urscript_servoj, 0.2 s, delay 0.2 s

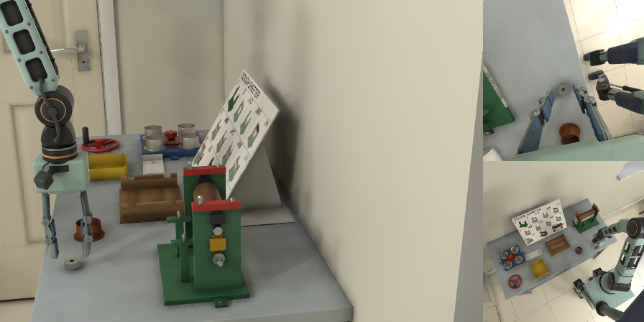R joints 33 30 13 135 -22 17 -87, 346 -121 50, 1 0 -100, -100 5 -1, 48. Torso joints 404. Base. Camera 477 -1395 658, 15 93 -33, 99 -16 -1
servoj([0.5678, 0.5184, 0.2216, 2.3515, -0.3844, 0.2930, -1.5244])
rq_move(166)
set_torso([0.404])
set_base([0.000, 0.000, 0.0000])

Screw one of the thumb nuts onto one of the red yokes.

servoj([0.5128, 0.5970, 0.1600, 2.3409, -0.4176, 0.2197, -1.4862])
rq_move(240)
